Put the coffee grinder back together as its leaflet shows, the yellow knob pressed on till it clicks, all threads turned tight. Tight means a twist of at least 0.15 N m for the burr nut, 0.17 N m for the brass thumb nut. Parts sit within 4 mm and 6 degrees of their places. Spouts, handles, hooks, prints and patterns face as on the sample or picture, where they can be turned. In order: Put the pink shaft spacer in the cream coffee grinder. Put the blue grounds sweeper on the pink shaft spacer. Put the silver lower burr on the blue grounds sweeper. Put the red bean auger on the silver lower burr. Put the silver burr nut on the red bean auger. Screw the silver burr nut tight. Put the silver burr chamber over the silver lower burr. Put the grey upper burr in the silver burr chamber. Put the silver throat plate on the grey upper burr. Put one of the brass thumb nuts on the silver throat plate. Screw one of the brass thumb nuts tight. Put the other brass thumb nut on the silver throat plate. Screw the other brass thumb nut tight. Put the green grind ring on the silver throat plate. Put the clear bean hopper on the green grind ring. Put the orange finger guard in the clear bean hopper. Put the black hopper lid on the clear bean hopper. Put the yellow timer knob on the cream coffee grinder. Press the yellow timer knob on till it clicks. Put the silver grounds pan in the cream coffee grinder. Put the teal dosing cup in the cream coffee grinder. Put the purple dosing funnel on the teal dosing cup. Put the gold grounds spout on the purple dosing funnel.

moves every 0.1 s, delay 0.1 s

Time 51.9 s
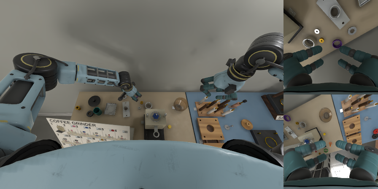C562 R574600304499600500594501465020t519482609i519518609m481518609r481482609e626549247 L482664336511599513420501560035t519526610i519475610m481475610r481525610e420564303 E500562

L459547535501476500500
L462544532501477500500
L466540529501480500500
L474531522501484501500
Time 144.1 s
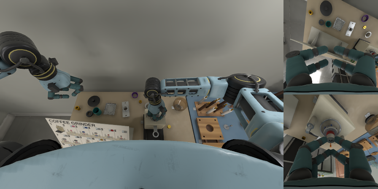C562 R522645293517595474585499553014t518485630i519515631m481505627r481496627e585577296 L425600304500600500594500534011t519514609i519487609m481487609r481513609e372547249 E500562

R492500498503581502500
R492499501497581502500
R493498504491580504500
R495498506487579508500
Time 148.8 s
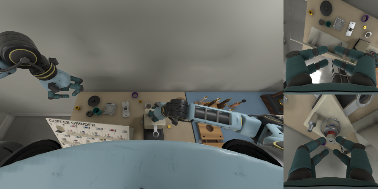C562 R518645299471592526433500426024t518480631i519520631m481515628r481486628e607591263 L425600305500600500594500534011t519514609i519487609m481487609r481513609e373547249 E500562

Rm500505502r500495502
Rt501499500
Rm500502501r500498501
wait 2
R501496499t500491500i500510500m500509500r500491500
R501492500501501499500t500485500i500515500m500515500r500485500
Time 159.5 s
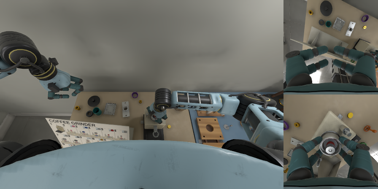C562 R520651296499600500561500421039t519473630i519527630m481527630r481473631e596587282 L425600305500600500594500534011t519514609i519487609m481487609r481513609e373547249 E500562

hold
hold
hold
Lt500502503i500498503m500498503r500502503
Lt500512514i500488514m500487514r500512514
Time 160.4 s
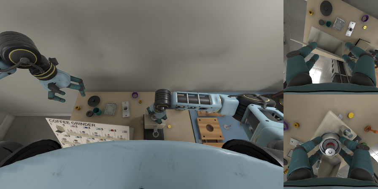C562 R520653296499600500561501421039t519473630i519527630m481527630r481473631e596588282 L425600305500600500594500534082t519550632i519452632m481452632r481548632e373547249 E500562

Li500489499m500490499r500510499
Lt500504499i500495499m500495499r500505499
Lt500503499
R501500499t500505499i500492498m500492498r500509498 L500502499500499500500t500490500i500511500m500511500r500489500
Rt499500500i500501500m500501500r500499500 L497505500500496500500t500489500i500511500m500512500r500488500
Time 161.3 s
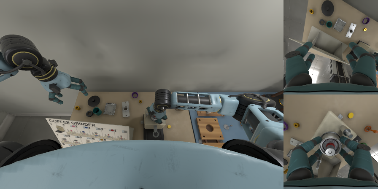C562 R521653296499600500561501421044t519470630i519530630m481530630r481470631e596588282 L423603305500600500591500541087t519551631i519448631m481449631r481551631e373548248 E500562

R500483499t500497501i500503501m500504501 L474549505501471501500t500488500i500512500m500512500r500488500
R501471499m500502501r500498501 L474553505501470501500t500488500i500511500m500512500r500488500
R506460500500499500500 L476555505501473501500t500499500i500502500m500502500r500498500
R513453501499496500500 L479556504501477501500t500495499i500508499m500508499r500492499
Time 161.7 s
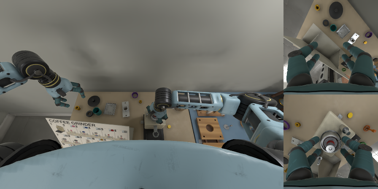C562 R520649296499600500561501421054t519465631i519535631m481535631r481465631e596586283 L416617307500600499576500565058t519536631i519462631m481463631r481537631e372550245 E500562

R525449503499493500500r500501500 L483558503501481500500t500499500i500501500m500501500r500499500
R539450505499488499500 L486559502501483500500t500494499i500507499m500508499r500492499
R551452506500485499500 L487559502501485500500t500498500i500502500m500502500r500499500e505505521
R560454508500482499500 L488560502501486501500t500496499i500507499m500507499r500493499e506509525
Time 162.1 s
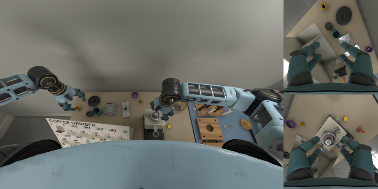C562 R526634297499600499566501425053t519465631i519535631m481535631r481465631e602579282 L409635309500600499559500581050t519532631i519466631m481467631r481532631e373551248 E500562

R565455508500481499500 L488560502501486501500t500501500i500500501m500499500r500501500
R567455508500480499500 L489560502501486500500i500499500
R567455508500480499500 L489560502501486500500t500502501r500503501
R567455509500479499500 L489560502501486500500i500499500e512523528
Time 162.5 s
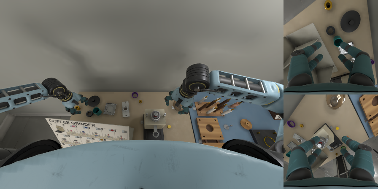C562 R545620300499600500579500438053t519465631i519535631m481535631r481465631e616566272 L405654310500600499546501589046t519531630i519469631m481470631r481530630e374554256 E500562

R565457509500480499500 L489558502501487500500e513524526
R560460508500482499500 L490553502501488500500e514525524
R550467506500485500500 L492544502501490500500e514521522
R538475504500489500500 L494533501501492500500
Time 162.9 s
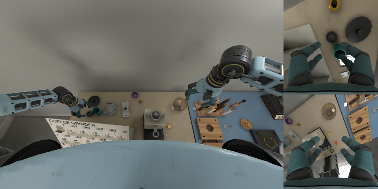C562 R566605304500600500591500458053t519465631i519535631m481535631r481465631e626552253 L401674311500600499531501595048t519532631i519468631m481469631r481532631e379562267 E500562

R524484502500493500500 L496521501
R513491501 L498511500
R506496500500498499500
hold
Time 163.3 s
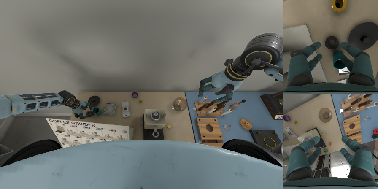C562 R574601305499600500594501465053t519465631i519535631m481535631r481465631e626550249 L400681311500600500526500597048t519532631i519468631m481469631r481532631e381565269 E500562

hold
hold
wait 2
L500503500
L500507500
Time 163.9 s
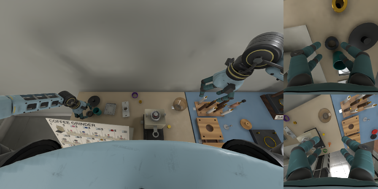C562 R574600305500600500594500466053t519465631i519535631m481535631r481465631e627549249 L400681311500600500526500597048t519532631i519468631m481469631r481532631e381565269 E500562

L500513501
L500518501
L500521501
L500520501
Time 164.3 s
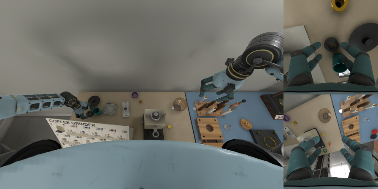C562 R574600305500600500594500466053t519465631i519535631m481535631r481465631e627550249 L400685312500600500526500597048t519532631i519468631m481469631r481532631e383567271 E500562

L500517500
L500513500
L500510499
hold
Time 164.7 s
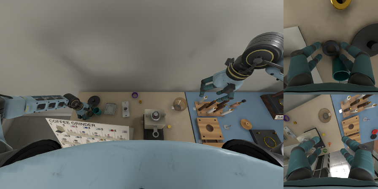C562 R574600305500600500594500466053t519465631i519535631m481535631r481465631e627549249 L400691312500600500526500597048t519532631i519468631m481469631r481532631e385571273 E500562

L500503499
hold
hold
hold
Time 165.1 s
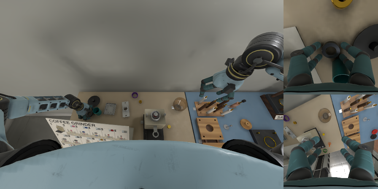C562 R574600305500600500594500466053t519465631i519535631m481535631r481465631e627549249 L400692312500600500526500597048t519532631i519468631m481469631r481532631e386572274 E500562

hold
hold
hold
L499500499
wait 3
Lt500494500i500506500m500505501r500494500
Lt500488500i500512500m500511501r500488500
Lt500488500i500512500m500512500r500488500
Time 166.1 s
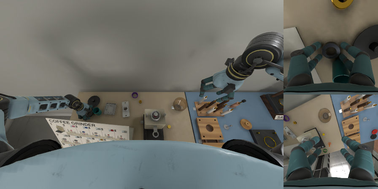C562 R574600305500600500594500466053t519465631i519535631m481535631r481465631e627549249 L399692312500600500526500597046t519531631i519469631m481469631r481531631e386572274 E500562

Lt500497499i500504499m500504499r500495499
Lt500497498i500506498m500508497r500493497
Lt500495498i500508498m500510497r500491497
Li500507498m500510497
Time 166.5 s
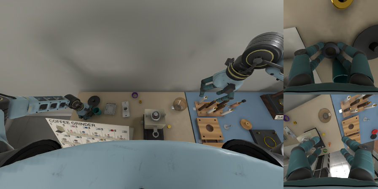C562 R574600305500600500594500466053t519465631i519535631m481535631r481465631e627549249 L399692312500600500526500597031t519524631i519477631m481475631r481524631e386572274 E500562

Lt500496499
hold
L501497500
L501494500
L501487499
L501478499
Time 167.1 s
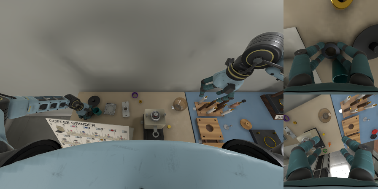C562 R574600305500600500594500466053t519465631i519535631m481535631r481465631e627549249 L399692312500600500526500597030t519523631i519477631m481476631r481524631e386572274 E500562

L504465498
L509455498
L521450496
L534451495
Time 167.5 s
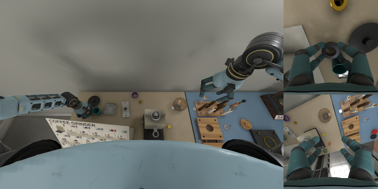C562 R574600305500600500594500466053t519465631i519535631m481535631r481465631e627549249 L400683312500600500526500597030t519523631i519477631m481476631r481524631e382567270 E500562

L549455493
L560461492e500489505
L568465491
L571467490500500500500
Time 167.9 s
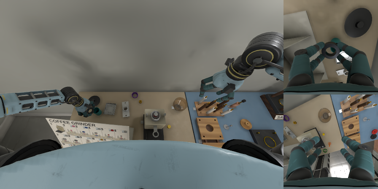C562 R574600305500600500594500466053t519465631i519535631m481535631r481465631e627550249 L413669311500600500526500597030t519523631i519477631m481476631r481524631e379561267 E500562

L572467489
L572467489
L572468489e522501534
L571468489e528502538
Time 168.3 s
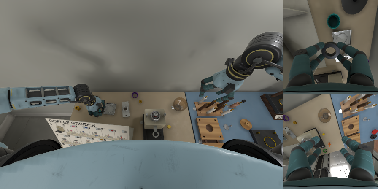C562 R574600305500600500594500466053t519465631i519535631m481535631r481465631e626550249 L435659308499600500526500597030t519523631i519477631m481476631r481524631e382561273 E500562

L572468490e533501541
L572468490e537502541
L572468490e543503541
L571468489e548501540
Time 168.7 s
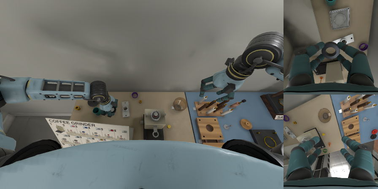C562 R574600305500600500594500466053t519465631i519535631m481535631r481465631e626549249 L457649305499600500526500597030t519523631i519477631m481476631r481524631e391561285 E500562

L571468489
L571469489
L572472489
L573475488
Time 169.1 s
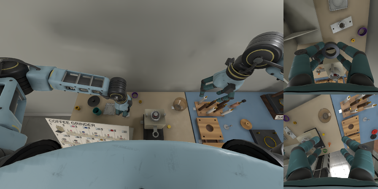C562 R574600305500600500594500466053t519465631i519535631m481535631r481465631e626549249 L479640302499600500526500597030t519523631i519477631m481476631r481524631e407561297 E500562

L574483488
L574490488
L569498489
L561504490
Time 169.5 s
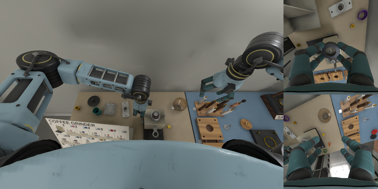C562 R574600304500600500594500466053t519465631i519535631m481535631r481465631e626549249 L504634299499600500526500597030t519523631i519477631m481476631r481524631e433564305 E500562

L545507492
L530507495
L516505497
hold
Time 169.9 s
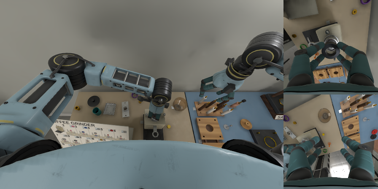C562 R574600304500600500594500466053t519465631i519535631m481535631r481465631e626550249 L517635297499600500526500597030t519523631i519477631m481476631r481524631e443566305 E500562

L502501499500500499500
hold
hold
hold
hold
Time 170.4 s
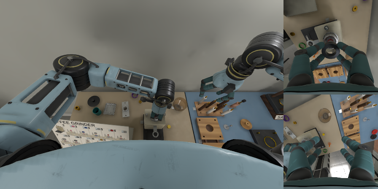C562 R574600305500600500594500466053t519465631i519535631m481535631r481465631e626549249 L520636296500600500526500597030t519523631i519477631m481476631r481524631e445567305 E500562

hold
hold
L498499499
L497499499
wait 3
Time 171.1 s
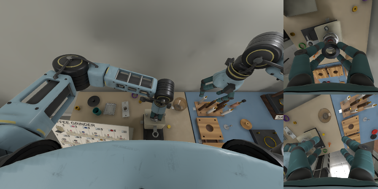C562 R574600305500600500594500466053t519465631i519535631m481535631r481465631e626549249 L519636297500600500526500597030t519523631i519477631m481476631r481524631e445567305 E500562

hold
L499502499
L498506498e502500500
L498514498
L498520498
L498523499
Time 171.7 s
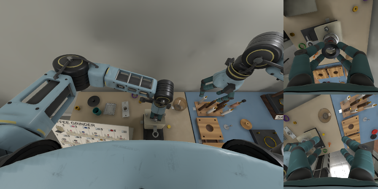C562 R574600305500600500594500466053t519465631i519535631m481535631r481465631e626549249 L519639296500600500526500597030t519523631i519477631m481476631r481524631e445567305 E500562

L498523499
L498518499
L499513499
hold
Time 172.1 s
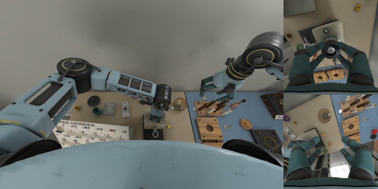C562 R574600305500600500594500466053t519465631i519535631m481535631r481465631e626549249 L519645296500600500526500597030t519523631i519477631m481476631r481524631e445570304 E500562

hold
hold
hold
hold
L498500499
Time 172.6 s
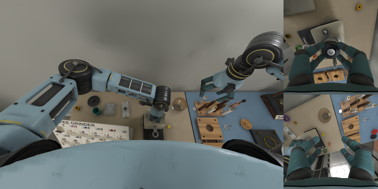C562 R574600305500600500594500466053t519465631i519535631m481535631r481465631e626549249 L519647296500600500526500597030t519523631i519477631m481476631r481524631e446571304 E500562

L498502499
L499503499
L499505499
L499505499
L499504499
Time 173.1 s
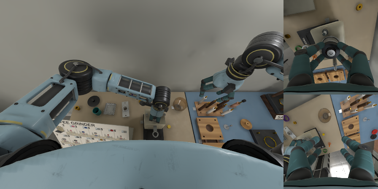C562 R574600305500600500594500466053t519465631i519535631m481535631r481465631e626549249 L519648296500600500526500597030t519523631i519477631m481476631r481524631e446571303 E500562

hold
L499501499
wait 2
Lt500498500i500503499m500504499r500496499
Lt500501500i500500501m500500501r500501500
Lt500502500i500498500m500498500r500502500
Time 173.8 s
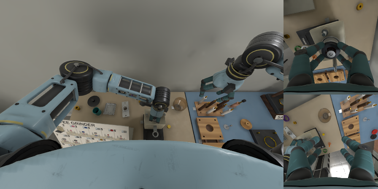C562 R574600305500600500594500466053t519465631i519535631m481535631r481465631e626549249 L519649297500600500526500597030t519523631i519477631m481475631r481524631e446572303 E500562

Lt500504500i500496500m500496500r500504500
Lt500506500i500493500m500494500r500506500
Li500493500m500494500r500506500
Li500496500r500505500
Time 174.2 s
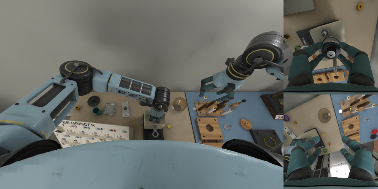C562 R574600305500600500594500466053t519465631i519535631m481535631r481465631e626549249 L519649297500600500526500597040t519529631i519472631m481471631r481529631e446572303 E500562

Lm500499500r500502500
L499498499r500500501
L499496499r500499500
L499488499
L498478499
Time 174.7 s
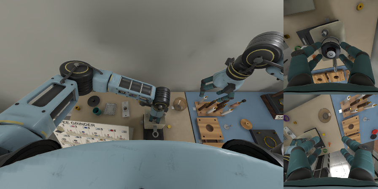C562 R574600305500600500594500466053t519465631i519535631m481535631r481465631e626549249 L519649296500600500526500597045t519530631i519470631m481469631r481531631e446572303 E500562

L494467499500501500500
L486458500500504500500
L473456501500508500500
L458458502500512500500
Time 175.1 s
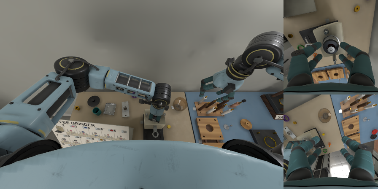C562 R574600305500600500594500466053t519465631i519535631m481535631r481465631e626549249 L518640296500600500527500596045t519530631i519470631m481469631r481530631e443568305 E500562

L444463503500516500500
L434468504500519501500
L428471505500521501500
L425472504500521501500
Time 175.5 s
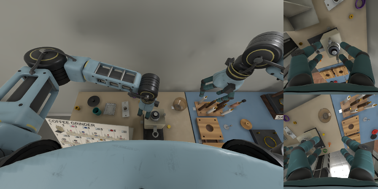C562 R574600305500600500594500466053t519465631i519535631m481535631r481465631e626549249 L503628298501600500541499591045t519530631i519470631m481469631r481530631e428560305 E500562

L424473504500522501500
L424473504500522501500e427476462
L424474504499522501500e430477454
L425474504499522501500
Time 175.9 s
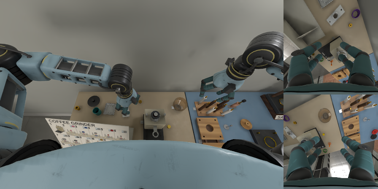C562 R574600304500600500594500466053t519465631i519535631m481535631r481465631e626549249 L481620300501600501560499580045t519530631i519470631m481469631r481530631e405553298 E500562

L425474504499522501500
L425474504500522501500
L424474504500522501500
L424474504500522501500
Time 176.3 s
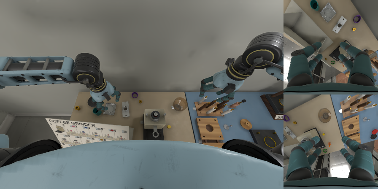C562 R574600305500600500594500466053t519465631i519535631m481535631r481465631e626549249 L458612302501600500577499564045t519530631i519470631m481469631r481530631e385548280 E500562

L427475503500521501500
L432476503500520501500
L444480502499517501500
L458485502499513501500
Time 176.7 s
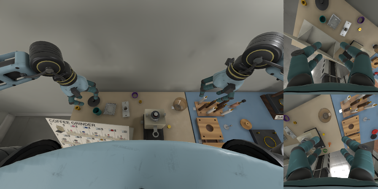C562 R574600305500600500594500466053t519465631i519535631m481535631r481465631e627549249 L436604303501600501589499545045t519530631i519470631m481469631r481530631e374547258 E500562

L473491501
L485495500
hold
hold
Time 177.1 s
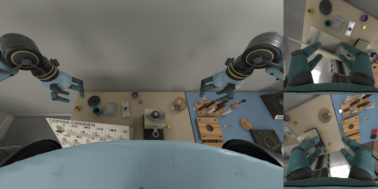C562 R574600305500600500594500466053t519465631i519535631m481535631r481465631e627550249 L426600304501600500594499535045t519530631i519470631m481469631r481530631e372548249 E500562

hold
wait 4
L501500500
hold
hold
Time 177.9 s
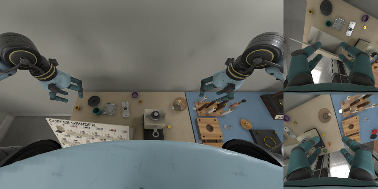C562 R574600305500600500594500466053t519465631i519535631m481535631r481465631e627550249 L425600304500600500594500535045t519530631i519470631m481469631r481530631e372548249 E500562

hold
hold
B499503500
B495513500
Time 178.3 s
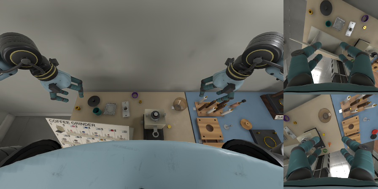C562 R574600305500600500594500466053t519465631i519535631m481535631r481465631e626550249 L425600304500600500594500535045t519530631i519470631m481469631r481530631e372548249 E500562

B490527500
B484540500
B481550500
B478556500
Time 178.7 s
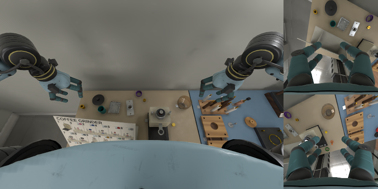C562 R573601304500600500594500466053t519465631i519535631m481535631r481465631e627549249 L424600304500600500594500535045t519530631i519470631m481469631r481530631e373548248 E500562

B478557500
B479554500
B482547500
B486537500
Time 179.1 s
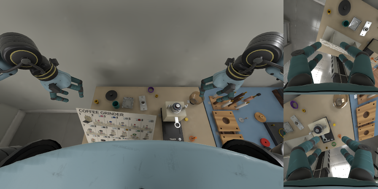C562 R575600305501600500594499466053t519465631i519535631m481535631r481465631e630550251 L426600305500600500594500535045t519530631i519470631m481469631r481530631e376548251 E500562

B491524501
B496510500
hold
hold
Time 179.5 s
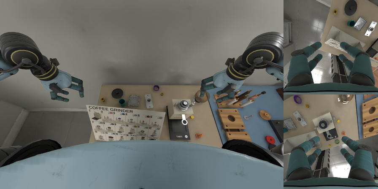C562 R576600305501600500594499466053t519465631i519535631m481535631r481465631e629549250 L426601305501600500594499535045t519530631i519470631m481469631r481530631e375548250 E500562

hold
hold
hold
hold
